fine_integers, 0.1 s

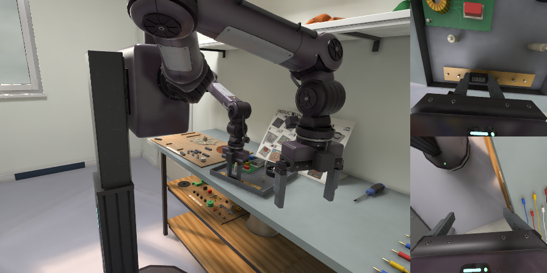R 201 -520 213, 0 0 -100, 97 -25 0, 110. L 371 -49 30, 0 0 -100, 28 -96 0, 39. Base. Camera -203 -804 466, 47 84 -27, 87 -49 2
20109,-52033,21288,24797,19221,-21,11000,37107,-4873,2977,-31065,-4442,70,3900,0,0,0

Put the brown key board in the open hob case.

20115,-52040,21276,24802,19228,-15,11000,37068,-4897,2868,-31073,-4418,32,4901,6,3,-2
